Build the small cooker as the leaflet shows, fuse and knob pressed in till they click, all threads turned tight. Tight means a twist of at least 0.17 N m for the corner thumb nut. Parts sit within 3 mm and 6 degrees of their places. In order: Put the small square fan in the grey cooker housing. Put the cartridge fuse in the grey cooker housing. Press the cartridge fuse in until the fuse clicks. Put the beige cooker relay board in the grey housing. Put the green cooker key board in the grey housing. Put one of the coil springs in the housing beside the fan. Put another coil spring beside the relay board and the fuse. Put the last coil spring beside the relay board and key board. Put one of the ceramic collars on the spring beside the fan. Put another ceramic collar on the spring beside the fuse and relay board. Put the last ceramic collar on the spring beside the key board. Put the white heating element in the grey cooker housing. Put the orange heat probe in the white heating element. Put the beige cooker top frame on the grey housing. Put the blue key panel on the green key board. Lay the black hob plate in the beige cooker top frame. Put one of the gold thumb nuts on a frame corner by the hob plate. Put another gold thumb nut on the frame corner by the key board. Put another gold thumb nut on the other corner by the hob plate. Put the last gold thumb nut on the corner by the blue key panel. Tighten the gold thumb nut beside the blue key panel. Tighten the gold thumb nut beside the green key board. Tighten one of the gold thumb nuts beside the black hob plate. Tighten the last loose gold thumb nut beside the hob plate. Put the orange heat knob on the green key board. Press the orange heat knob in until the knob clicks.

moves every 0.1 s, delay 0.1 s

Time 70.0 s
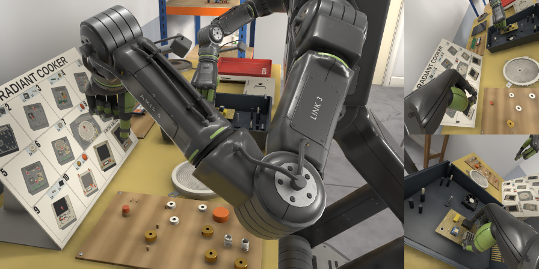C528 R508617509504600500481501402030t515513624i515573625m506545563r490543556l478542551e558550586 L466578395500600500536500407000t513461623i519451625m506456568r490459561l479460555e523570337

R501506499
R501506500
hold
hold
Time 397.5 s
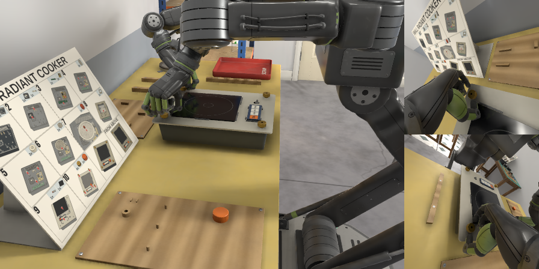C528 R486610529500600500585500447020t517522606i517572608m506544574r490540566l479539559e532546565 L476610478500600500580500561020t517477607i517428607m507457574r490460566l478461559e504534419

hold
R502499501501498500500 L502499500
hold
hold
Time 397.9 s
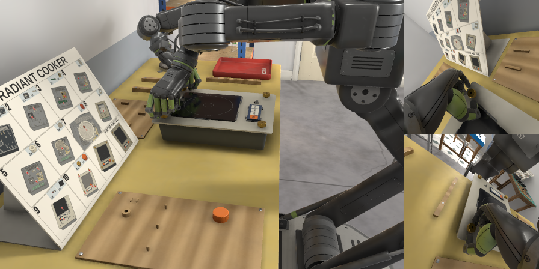C528 R486610529500600501593500463020t517522606i517572608m506544574r490540566l479539559e529546558 L476610478500600499568500574020t517477607i517428607m507457574r490460566l478461559e504537425

Rt501505500i500495500 Lt500495500i500505501
hold
Ri500495500
Ri500495500 Lt501498500i501505500
Rt500501500i501495500 Li501506500
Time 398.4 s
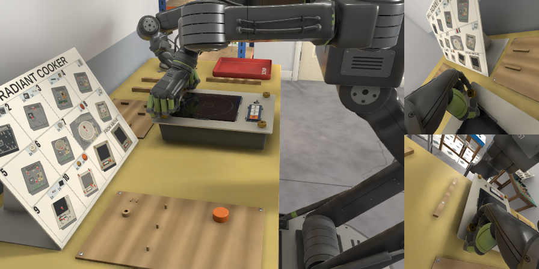C528 R486610529500600501593501463014t517527606i517567608m506544574r490540566l479539559e529546558 L476610478500600499568500573013t517473607i517433608m507457574r490460566l478461559e504537425

Rt500501500i501495500 Lt501499500
Rt500503500i500499500 Lt500497499i500500499
Rt500504500i500500499 Lt500497500
Rt500504500 Lt500499500i500502499
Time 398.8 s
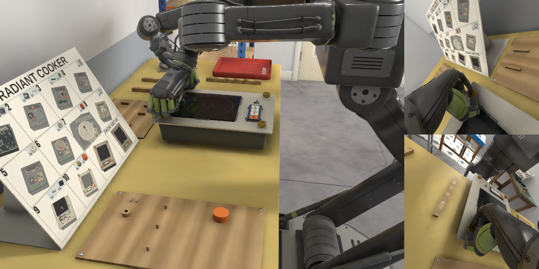C528 R486610529500600501593501463010t517529606i518564609m506544574r490540566l479539559e529545558 L476610478500600499568500573010t518471607i518436609m507457574r490460566l478461559e504537425

Rt500500499i500497498 Lt500500499i501505499
Rt501501498i501494498m500500498r500500498l500500499 Lt500498498i501508498m500500497r500500497l501499498
Rt500504497i501492497m500500497r500500497l501500497 Lt500495498i501508497
R501499500500502501500t500505498m500500497 L501499500501502500500m500500497r500500497l501500497
